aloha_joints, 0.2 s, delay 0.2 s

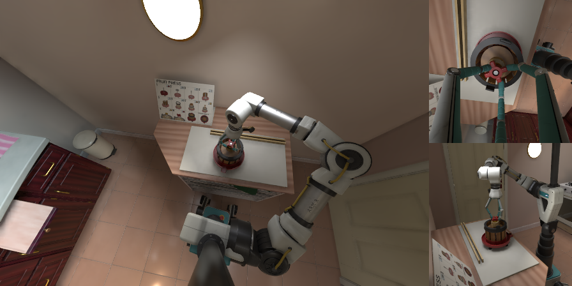R joints 131 21 -111 96 -57 82 80, 462 22 214, 1 0 -100, -97 25 -1, 40, tips 0 -29 199, 21 10 199, -22 15 199. Torso joints 301. Base. Camera 103 11 946, 43 13 -90, 28 -96 0
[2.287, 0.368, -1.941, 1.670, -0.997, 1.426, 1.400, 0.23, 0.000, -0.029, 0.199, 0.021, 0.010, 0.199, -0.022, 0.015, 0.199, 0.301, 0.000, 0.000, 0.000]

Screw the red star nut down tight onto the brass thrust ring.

[2.314, 0.354, -1.980, 1.665, -0.964, 1.401, 1.659, 0.14, 0.000, 0.003, 0.189, -0.011, -0.007, 0.184, 0.004, -0.016, 0.185, 0.301, 0.000, 0.000, 0.000]
